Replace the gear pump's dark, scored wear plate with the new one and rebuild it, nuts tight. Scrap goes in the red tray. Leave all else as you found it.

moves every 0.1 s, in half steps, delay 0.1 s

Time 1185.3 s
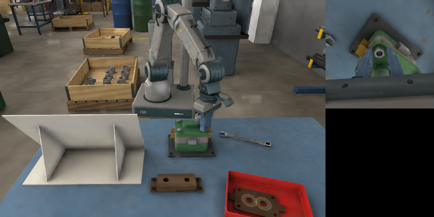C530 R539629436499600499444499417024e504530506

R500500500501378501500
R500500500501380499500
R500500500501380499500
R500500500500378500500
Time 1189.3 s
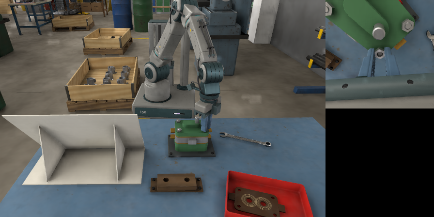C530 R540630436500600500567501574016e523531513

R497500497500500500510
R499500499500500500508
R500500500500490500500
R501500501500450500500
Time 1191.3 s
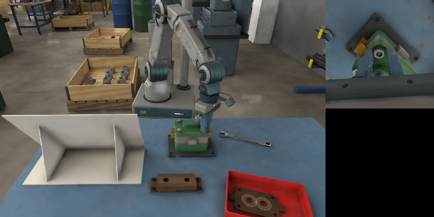C530 R539630436499600500453499412024e505530505

R500500500500378500500
R500500500501378499500
R499498501501380499500
R500500500500380500500
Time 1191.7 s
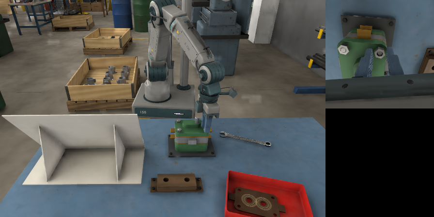C530 R539630436499600500547500412024e500531503

R500500500500378500500
R500500500500378500500
R500500500500388500476
R499500501500428500500
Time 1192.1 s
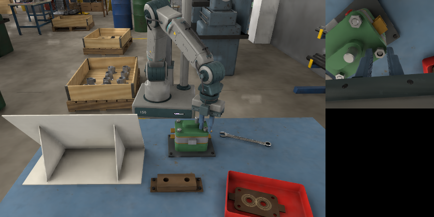C530 R539630436499600499595501468017e494532500

hold
R499500501500496500500
R499500501500508500500
R499500501500550500500
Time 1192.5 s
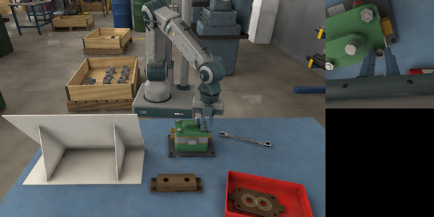C530 R539630436499600499598501478016e494532500

R499500501500594500500
R499500501500618500500
R499500501500622500500
R499500501500622500500
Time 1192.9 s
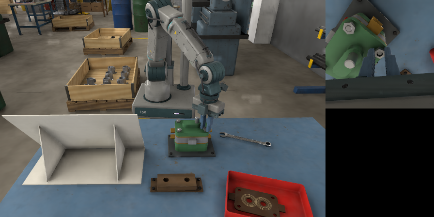C530 R539630436499600499556500417016e498531502

R499500501500622500500
R499500501500622500500
R499500499500620500500
R499500499500620500500
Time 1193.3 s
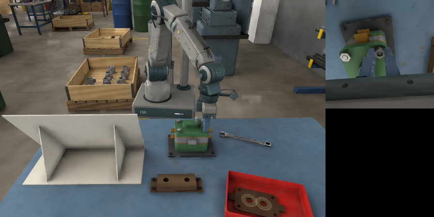C530 R539630436499600500463499407016e503530505

R499500499500622500500
R499500499500622500500
R499500499500622500500
R499500499500620500500
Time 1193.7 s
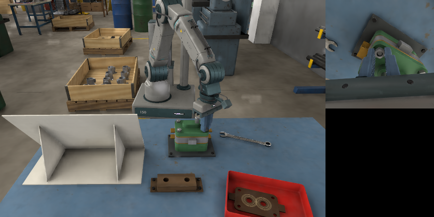C530 R539630436499600500409499459016e508530507

R499500499499620501500
R499500499499622501500
R497500497500622500500
R497500497500622500500e529502513
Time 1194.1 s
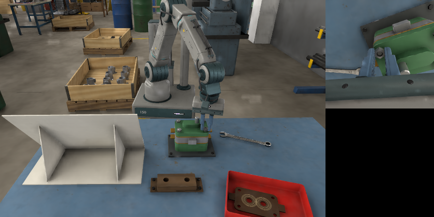C530 R540630436500600500415500553016e512530509

R497500497499620501500
R497500497499620501500
R497500497499622501500
R497500497499622501500
